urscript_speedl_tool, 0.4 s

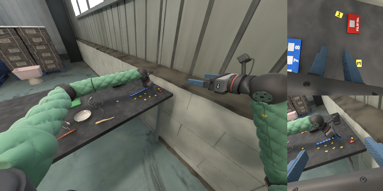R 261 192 413, -47 24 85, 88 0 48, 110. L 74 451 748, 43 85 30, 58 0 -81, 29. Camera 486, 0 57 82, 100 0 0

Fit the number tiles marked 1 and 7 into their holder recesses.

speedl(in_tool([0.009, 0.061, 0.161, -0.53, -0.26, 0.16]), a=5) # right
rq_move(161) # right
speedl(in_tool([-0.141, -0.038, -0.141, 0.09, -0.03, -0.16]), a=5) # left
rq_move(187) # left
